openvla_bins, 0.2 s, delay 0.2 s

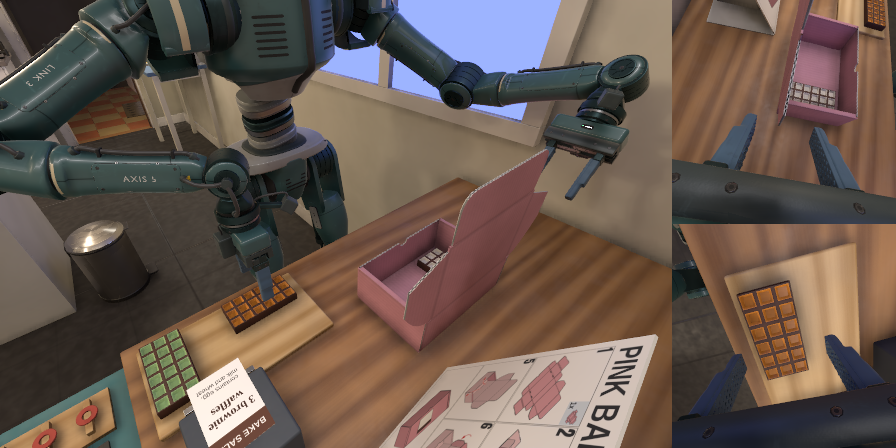R -147 100 575, 6 84 54, 60 40 -69, 84. L 397 -71 578, -49 86 16, -61 -47 64, 58. Base. Camera 514, -3 -80 -60

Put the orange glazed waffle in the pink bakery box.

128 128 128 128 128 127 196 128 128 128 128 128 128 133 128 128 128
